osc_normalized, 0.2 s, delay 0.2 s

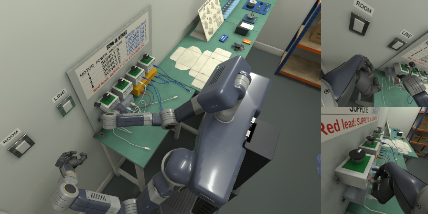R 593 -9 201, 49 -8 -87, -8 -100 5, 1, tips 14 36 106, 18 58 110, 7 45 63, -10 43 56, -22 42 51. L 495 315 371, 8 -87 -48, -94 -23 26, 11, tips 17 -28 106, 17 -66 108, 7 -43 74, -10 -40 66, -21 -39 60. Base. Camera 30 464 1216, 28 -52 -81, -86 -51 2

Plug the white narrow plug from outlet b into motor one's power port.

[0.012, 0.003, 0.005, 0.009, -0.006, -0.022, 1.00, 0.000, 0.000, 0.000, 0.000, 0.000, 0.000, 0.000, 0.000, 0.000, 0.000, 0.000, 0.000, 0.000, 0.000, 0.000, 0.000, 0.000, 0.000, 0.000, 0.000, 0.000, 0.77, 0.000, 0.000, 0.000, 0.000, 0.000, 0.000, 0.000, 0.000, 0.000, 0.000, 0.000, 0.000, 0.000, 0.000, 0.000, 0.000, 0.000, 0.000]
